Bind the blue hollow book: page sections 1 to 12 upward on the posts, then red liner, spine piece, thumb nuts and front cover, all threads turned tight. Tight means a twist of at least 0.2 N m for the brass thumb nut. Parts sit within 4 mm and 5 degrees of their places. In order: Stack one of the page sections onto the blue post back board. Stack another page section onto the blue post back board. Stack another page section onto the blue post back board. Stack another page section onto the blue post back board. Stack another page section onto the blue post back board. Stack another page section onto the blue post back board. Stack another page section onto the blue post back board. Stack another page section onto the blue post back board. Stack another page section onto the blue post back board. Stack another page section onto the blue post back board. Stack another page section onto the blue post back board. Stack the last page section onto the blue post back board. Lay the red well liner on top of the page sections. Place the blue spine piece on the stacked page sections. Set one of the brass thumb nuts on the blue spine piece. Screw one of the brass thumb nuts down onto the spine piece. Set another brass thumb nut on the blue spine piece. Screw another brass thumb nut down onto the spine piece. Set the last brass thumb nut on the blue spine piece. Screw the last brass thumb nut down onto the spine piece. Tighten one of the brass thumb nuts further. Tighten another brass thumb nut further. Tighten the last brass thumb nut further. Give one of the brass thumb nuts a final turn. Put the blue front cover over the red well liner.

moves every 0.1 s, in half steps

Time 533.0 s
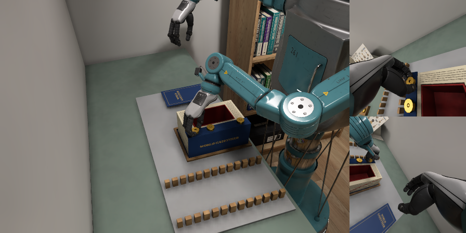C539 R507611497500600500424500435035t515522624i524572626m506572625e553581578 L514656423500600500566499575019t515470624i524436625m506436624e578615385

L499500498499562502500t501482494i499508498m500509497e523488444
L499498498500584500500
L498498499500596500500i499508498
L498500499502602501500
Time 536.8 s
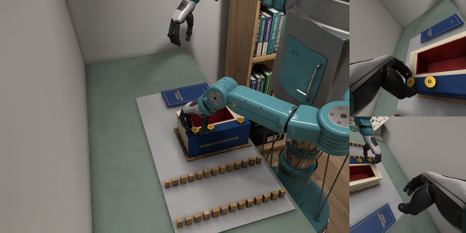C539 R507611497500600500424500435035t515522624i524572626m506572625e553581578 L514656422500600499582499443034t515478624i523429625m507429625e589606362

L500500500500414500500
L498500499502408501500
L498500499500400500500
L498500501500394500500
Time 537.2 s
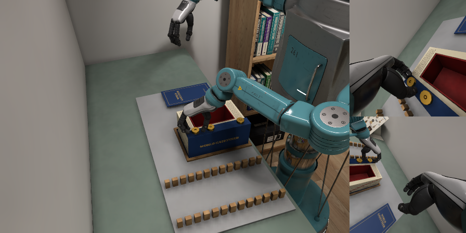C539 R507611497500600500424500435035t515522624i524572626m506572625e553581578 L514656422501600501600499506035t515478624i523429625m507428625e586609367

L499500502498392499500
L500500500498396499500e456512583
L500500500498416499500
L502500501498440499500t500499500i500501500m500502500
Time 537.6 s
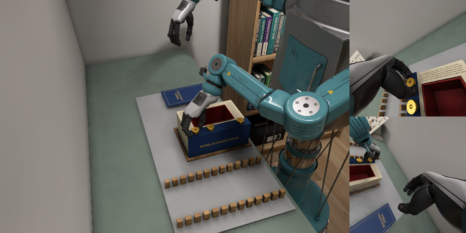C539 R507611497500600500424500435035t515522624i524572626m506572625e553581578 L514656423500600501571500570035t515478624i523429625m507428625e578612382

L502502499498468499500t500493500i500507500m500508500
L500500500498488499500t500490501i500511501m500511501
L500500500t500490500i500511500m500511500
Lt500492500i500505500m500505500
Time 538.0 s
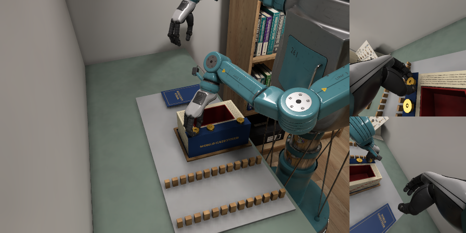C539 R507611497500600500424500435035t515522624i524572626m506572625e553581578 L514656422500600500560500580019t515471625i524438626m507437626e577612387

L500502500500504500500t500497499i500502499m500503498
L500502500500508500500t501489497i499505498m499506497
L502502501500526500500t501486495i499507497m499508496
L500500500501548498500i499507498
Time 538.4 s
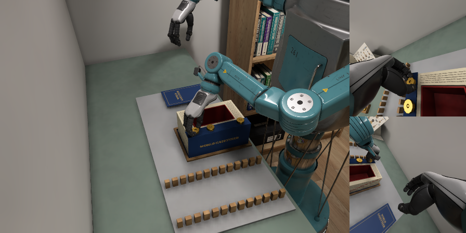C539 R507611497500600500424500435035t515522624i524572626m506572625e553581578 L514656422500600500567500574017t515470624i524439625m506437625e577612384

L500500500501574498500t501486496i499508498m500509497e528486435
L500500500500592500500
L501500498502600501500t501484496i499508498m500509497
L501500498502602501500t501481494i498509497m499510496e541484433
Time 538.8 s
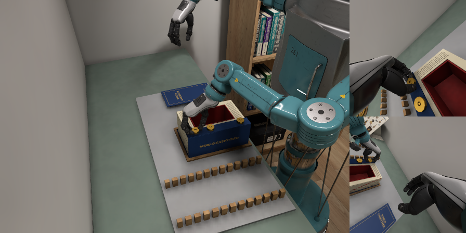C539 R507611497500600500424500435035t515522624i524572626m506572625e553581578 L514656423500600500598500522017t516471624i524440625m506438625e584610370

L500500500502596501500t501479493i498510497m499511496
L500500500500590500500
L499500498500584500500
L499500498502578501500t500480493
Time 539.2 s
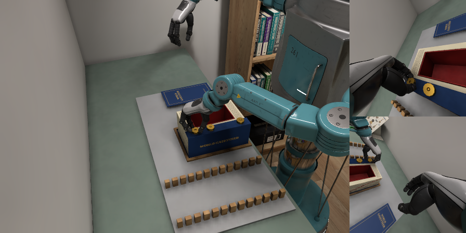C539 R507611497500600500424500435035t515522624i524572626m506572625e553581578 L515656423500600499590499456016t516470624i524440626m506438626e589606362

L499500498502574501500
L498500499500574500500
L496500499501576498500
L496500499501580498500
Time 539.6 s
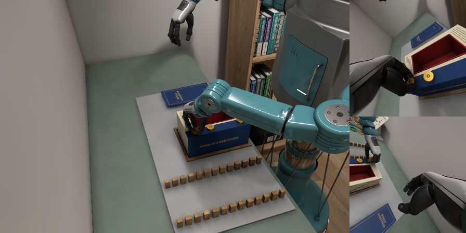C539 R507611497500600500424500435035t515522624i524572626m506572625e553581578 L515656422500600499554499416016t516470624i524440626m506438626e587606365

L496500499500582500500
L496500499500580500500
L496500499500572500500
L498500501500558500500
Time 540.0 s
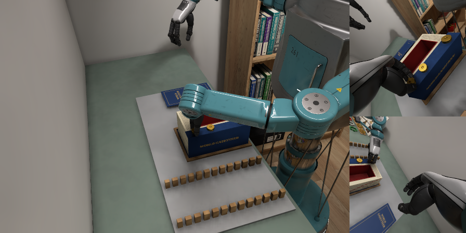C539 R507611497500600500424500435035t515522624i524572626m506572625e553581578 L515656422500600500506500400016t517470624i524439626m506438626e578606378

L498500501500534500500t498480493i498510496
hold
hold
hold
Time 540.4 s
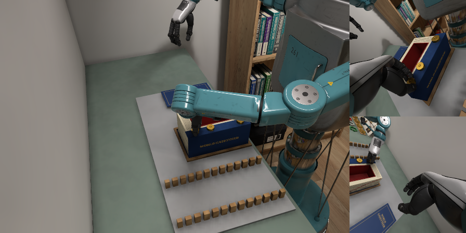C539 R507611497500600500424500435035t515522624i524572626m506572625e553581578 L515656422500600500485500401016t517470624i524439625m506438626e575605383

Lt498490497i499505499m500505498
L498500501500496500500t501500500i500500501m500501500
L498500501500482500500t500501500i500499500m500499500
L498500501500462500500t500501500i500499500m500498500e522504456
L498500499500440500500t499501500i500498499m500498500
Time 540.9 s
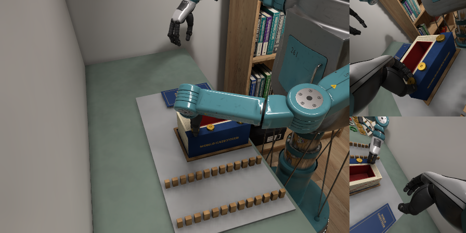C539 R507611497500600500424500435035t515522624i524572626m506572625e553581578 L514656422500600500499500400021t517473624i524438626m506437626e578605378

L500500500500424500500t500502500i500497500m500497500
L500500500500418500500t499508499i500490499m500491499
L500500500502418501500t499507500m500492499
L502500501502420499500t499504500i500494500e527484458
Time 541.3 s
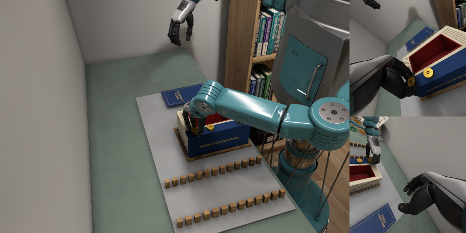C539 R507611497500600500424500435035t515522624i524572626m506572625e553581578 L514656422500600499553499415034t516479624i524429625m506430625e586606365

L502500501502422499500t499500500i500499500
L500500500502422501500
L500500500500420500500
L500500500500414500500
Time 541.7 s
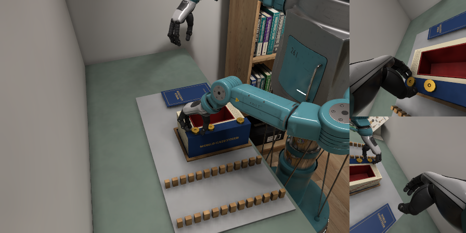C539 R507611497500600500424500435035t515522624i524572626m506572625e553581578 L515656422501600500591499458036t515479624i524428625m506428625e589604362

L498500501500408500500
L498500501500400500500
L499500502500394500500
L500500500498392501500e456514576
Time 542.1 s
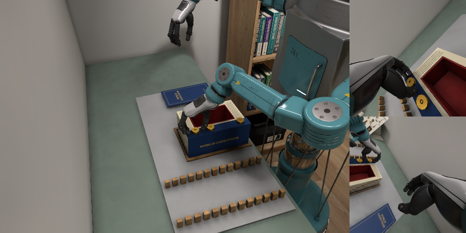C539 R507611497500600500424500435035t515522624i524572626m506572625e553581578 L514656423500600501596499528036t515479624i524428625m506428625e583608370

L500500500498396499500
L500500500498416499500
L502502501498440499500t500498500i500502500m500502500
L501500498498466499500t500492500i500508500m500508500
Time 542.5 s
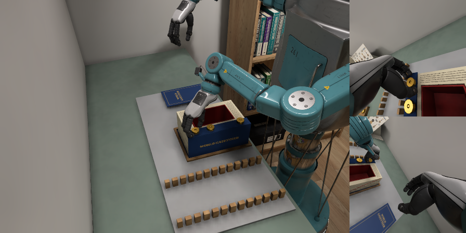C539 R507611497500600500424500435035t515522624i524572626m506572625e553581578 L514656422499600501563500578035t515478624i524428625m506428625e577610385

Lt500489500i500511500m500512500
Lt500489500i500511500m500511500
L501502502501502498500t500499500i499500500m501500500
L499502502501504498500t501493498i499501499m500501498
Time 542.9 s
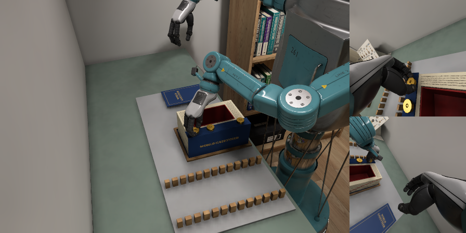C539 R507611497500600500424500435035t515522624i524572626m506572625e553581578 L514656422499600500558500581019t515471625i524438626m506437626e576610386

L500502500500508500500t501485495i498504497m500506496
L500500500500526500500t502483494i499508497m499509496
L500500500500548500500t501487496i499506498m500507497e516490455
L499500498500574500500t500489497m500508498
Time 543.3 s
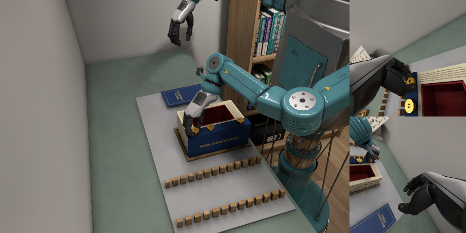C539 R507611497500600500424500435035t515522624i524572626m506572625e553581578 L514656423500600500573500569017t517469624i523438624m506436625e578610382

L499500498500592500500t499487496i499507498m500508497
L501500498500602500500t499484495m500509497e542482425
L501500498502602501500t499482494i499508498
L499500498502596499500
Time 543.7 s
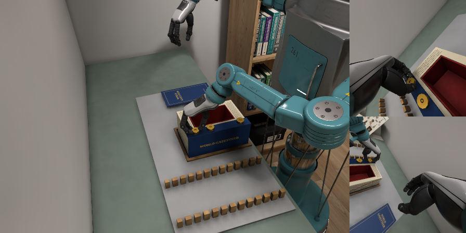C539 R507611497500600500424500435035t515522624i524572626m506572625e553581578 L515656423500600500600500505017t517469624i523439624m506437625e586606367

L498500499502590499500
L498500499502584501500i499507498
L499500498502580501500
L498500499502576501500
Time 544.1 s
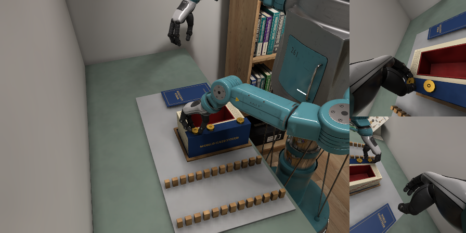C539 R507611497500600500424500435035t515522624i524572626m506572625e553581578 L515656422501600500584499445016t516469624i524439625m506437625e589604362

L496500499502574501500
L496500499500574500500
L496500499500578500500
L498500501502580501500
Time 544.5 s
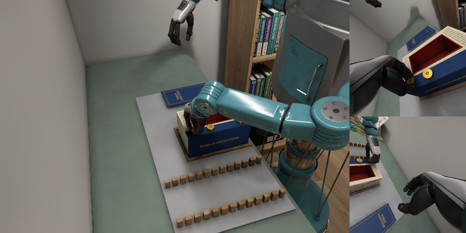C539 R507611497500600500424500435035t515522624i524572626m506572625e553581578 L515656422500600499543499410017t517469624i524439625m506437625e585605367

L498500501502580501500
L498500501500572500500t497482494
L498498501500560500500
L498498501500536500500
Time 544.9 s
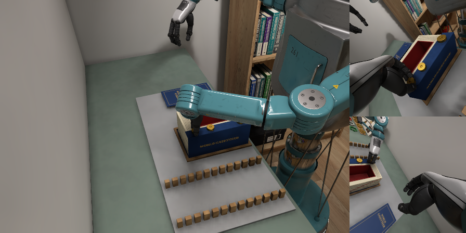C539 R507611497500600500424500435035t515522624i524572626m506572625e553581578 L515656422500600500493500400016t517469624i524439625m506437625e577605380

hold
hold
hold
Lt498486496i499505499m500507498
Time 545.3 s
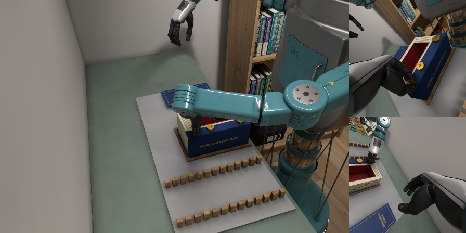C539 R507611497500600500424500435035t515522624i524572626m506572625e553581578 L515656422500600500487500401017t516469624i524439625m506437625e576604382

L497500503500494500500t499495499i500502500m500502499
L497500503500480500500t500501500i500499500m500499500e509498476
L498500501500464500500t500501500m500499500
L498500501500442500500t500501500i500498500m500498500
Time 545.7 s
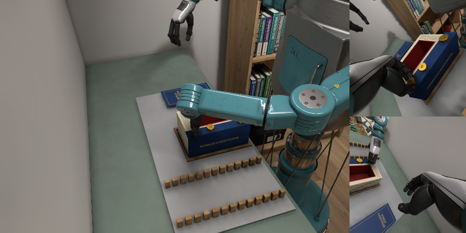C539 R507611497500600500424500435035t515522624i524572626m506572625e553581578 L514656422500600499506499400021t517472624i524437625m507436625e578604377

L498500499500424500500t500501500i500498500m500497500
L500500500502416501500t500505500i500494500m500494500
L502500501502418501500t499507500i500492500m500494500e537486448
L502500501502422501500i500494500
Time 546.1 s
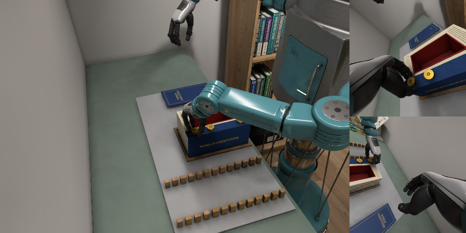C539 R507611497500600500424500435035t515522624i524572626m506572625e553581578 L514656422500600499561499421033t516477624i524430625m507429625e586604365

L502500501502424501500t499502500
L501500502502422499500
L500500500501420498500
L498500499500416500500
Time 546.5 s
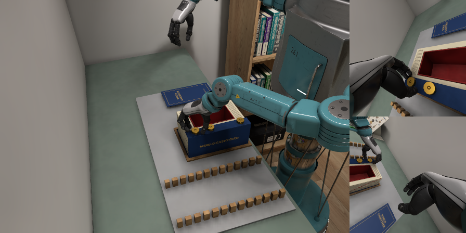C539 R507611497500600500424500435035t515522624i524572626m506572625e553581578 L515656422501600500594499466035t515478624i524429625m507428625e588602362

L498500501499410502500
L498500501499400502500
L500500500500394500500e459514561
L500500500500390500500
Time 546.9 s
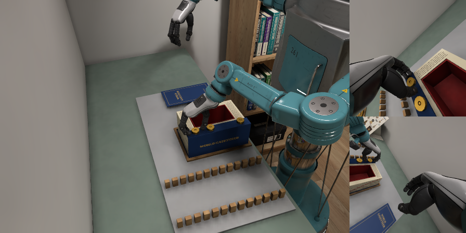C539 R507611497500600500424500435035t515522624i524572626m506572625e553581578 L514656422500600501593500538035t515478624i524429625m507428625e583605370

L500500500498394499500
L500500500498416499500
L502500501498440499500t500497500i500502500m500503500e477502554
L502502499499468498500t500491500i500508500m500508500
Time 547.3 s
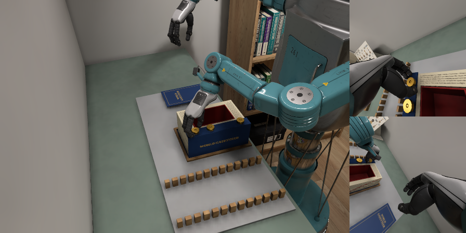C539 R507611497500600500424500435035t515522624i524572626m506572625e553581578 L514656423499600501559500581032t515477624i524430625m507430625e576608385

L500500500499488498500t500488500i500512500m500512500
Lt500496500i500504500m500503500
L500500500500502500500t500495498i499501499m500501499
L500500500500504500500t501487496i499503498m499504497
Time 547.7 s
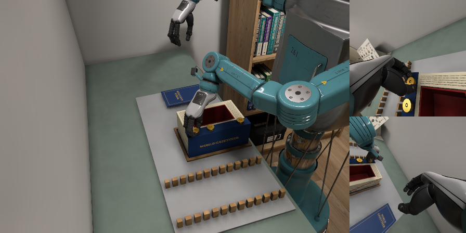C539 R507611497500600500424500435035t515522624i524572626m506572625e553581578 L514656422500600500558500582020t515471624i524436625m507435625e575607386

L500500500500508500500t502480493i498508497m499509496
L500500500500526500500t502482494
L499498498500548500500t502482494i499509498m500509497
L499498498500574500500t501485495i499508498m500508497
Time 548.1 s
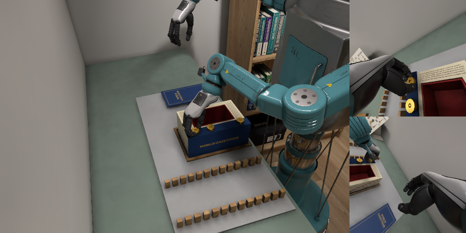C539 R507611497500600500424500435035t515522624i524572626m506572625e553581578 L515656423500600500576500565017t516469624i524437625m506437625e577607381

L498500499500594500500t501482494i499508498m500508497e538484424
L498500499502602501500
L498500499502604501500
L498498499502598501500e535480448
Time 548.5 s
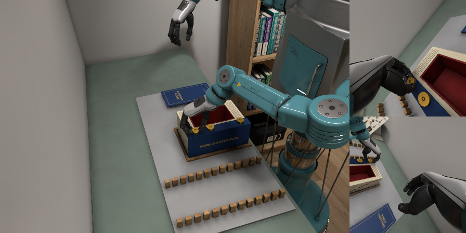C539 R507611497500600500424500435035t515522624i524572626m506572625e553581578 L515656422500600500600500497017t516469624i524438625m506437624e585604367

L498498499502592501500
L498500499502584501500
L498500499502578501500
L498498501502574501500
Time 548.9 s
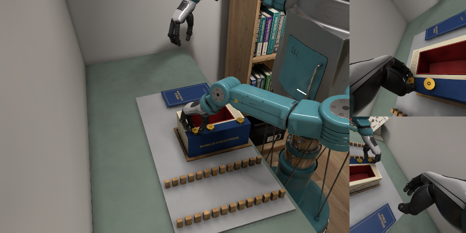C539 R507611497500600500424500435035t515522624i524572626m506572625e553581578 L515656422500600500581499441017t516469624i524437625m506437624e588601361

L498498501500572500500t499482494
L498498501500574500500
L498498501502578501500
L498498501502582501500
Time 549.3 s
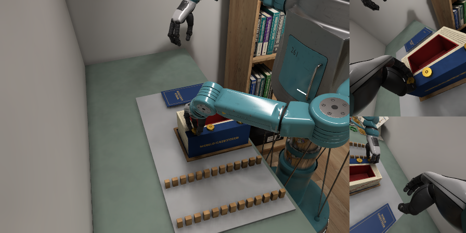C539 R507611497500600500424500435035t515522624i524572626m506572625e553581578 L515656422500600500538499407017t516469624i524437625m506437625e585603366

L498498501502582501500
L497498503500572500500
L497498503500560500500
L499498504500536500500
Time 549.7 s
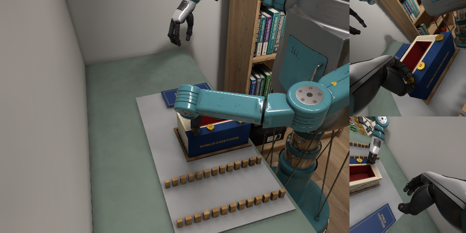C539 R507611497500600500424500435035t515522624i524572626m506572625e553581578 L514656422500600500490500400017t516469624i524437625m506437625e577603380

hold
Lt498482494
hold
Lt498487496i499506498m500506498
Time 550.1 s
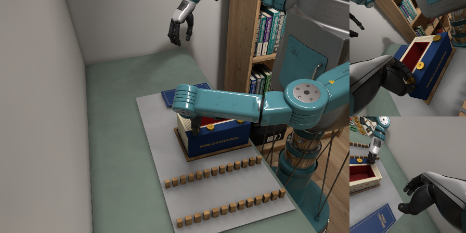C539 R507611497500600500424500435035t515522624i524572626m506572625e553581578 L515656422500600499488499401017t516469624i524437625m506437625e576603382

Lt500495499i500502499m500502499
L499498504500496500500t501500500i500499500m500499500
L499500504502480501500t500501500i500499500
L499500502502464501500t500501500i500498500m500498500e522502456
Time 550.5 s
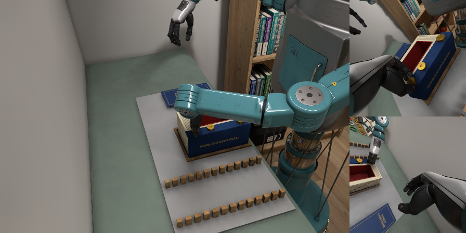C539 R507611497500600500424500435035t515522624i524572626m506572625e553581578 L514656422500600500498500400021t517472624i524436625m506436625e577604380

L500500500500446500500t500501499i500497500m500497500
L500500500500432500500t500505499i500494500m500494500
R500500500 L502500501502426501500t499506500i500494500m500494500
L500500500502426501500t499506500
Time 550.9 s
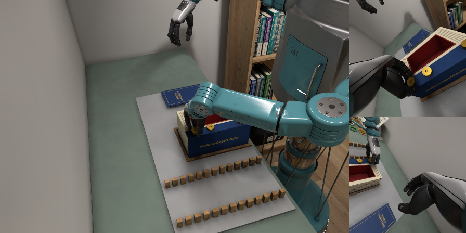C539 R507611497500600500424500435035t515522624i524572626m506572625e553581578 L514656422500600499545499411032t516477624i524430625m506430625e584603367

L500498500502430499500t499503501e524478463
L500500500502432499500m501499500
L500500500500434500500
L500500500500434500500t500499500
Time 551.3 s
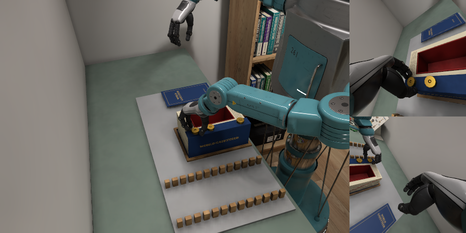C539 R507611497500600500424500435035t515522624i524572626m506572625e553581578 L514656422500600499582500443035t515479625i524429625m507428625e588599362

L502500501500432500500
L500502500500426500500
L499500502500418500500
L498498501500412500500
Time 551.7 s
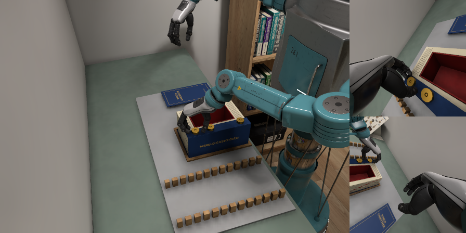C539 R507611497500600500424500435035t515522624i524572626m506572625e553581578 L515656422501600500600499495035t515478624i524429625m507428625e586600364

L498498501500408500500e464512550
L500500500500404500500
L500502500500400500500
L500502500498404499500e461512580
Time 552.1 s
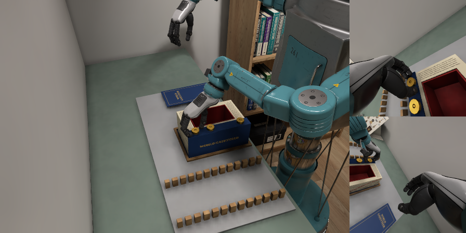C539 R507611497500600500424500435035t515522624i524572626m506572625e553581577 L514656422500600501579499561035t515478624i524429625m507428625e579604376

L500500500498422499500
L502500501498444499500t500497500i499502501m500502501
L502502501499468498500t500491500i499507501m500508501
Lt500488500i500511500m500512500
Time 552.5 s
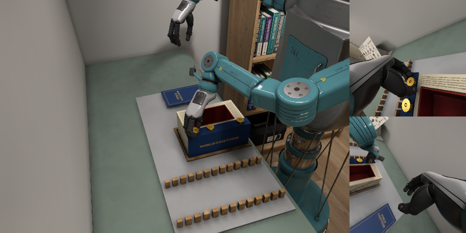C539 R507611497500600500424500435035t515522624i524572626m506572625e553581578 L514656422500600500554500584030t515475624i524431626m507431626e574605387

Lt500496500i500504500m500503500
Lt500495499i500503499m500502499
L501500498500504500500t501487496i499504498m499505497
L501500498500508500500t502480493i498509497m499509496
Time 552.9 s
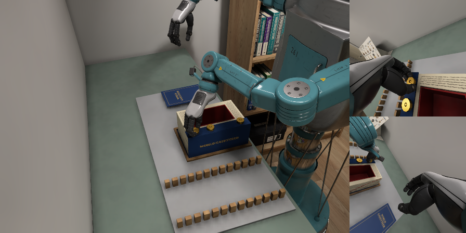C539 R507611497500600500424500435035t515522624i524572626m506572625e553581578 L514656423500600500555500584019t516470624i524437625m506436625e574605387

L501500498500526500500t501488496i499505498m499505497
L499500498500548500500t500487495i499506498m500506497
L499498498500574500500t500485495i499507498m500507497e526484435
L499498498500594500500t500482494i499508497
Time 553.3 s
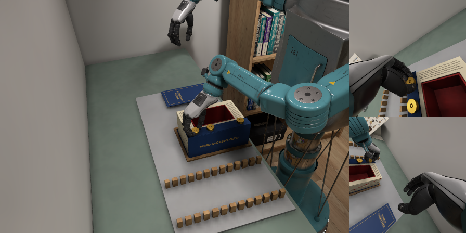C539 R507611497500600500424500435035t515522624i524572626m506572625e553581578 L514657423501600500584500555018t516470624i523437625m506437624e577604379

L499498498502604501500e543480419
L499498498502606501500t500481494i499508498m500508498
L499498498502600501500
L499498498502594501500e529482461
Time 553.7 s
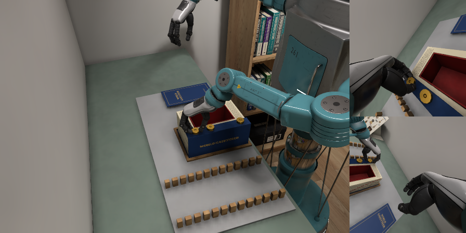C539 R507611497500600500424500435035t515522624i524572626m506572625e553581578 L515657423501600500599499484017t516470624i524438625m506437625e586601365

L498498499502586501500
L498498499501578502500
L496498499501574502500
L496498499502572501500
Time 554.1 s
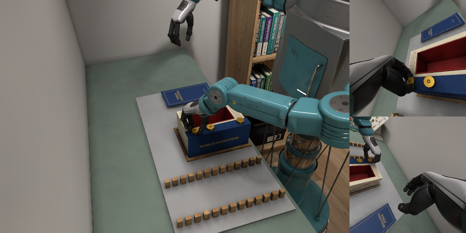C539 R507611497500600500424500435035t515522624i524572626m506572625e553581578 L515656422501600499575499434017t516470624i524438625m506437625e588599361

L496498501502574501500
L496498501502576501500
L496498501500578500500
L498498501500580500500
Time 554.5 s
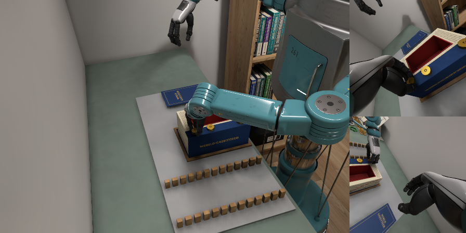C539 R507611497500600500424500435035t515522624i524572626m506572625e553581578 L515656422501600499529499404018t516470624i524437625m506437625e583602368

L498498501501574502500
L497498503502560501500
L497498503500536500500
hold
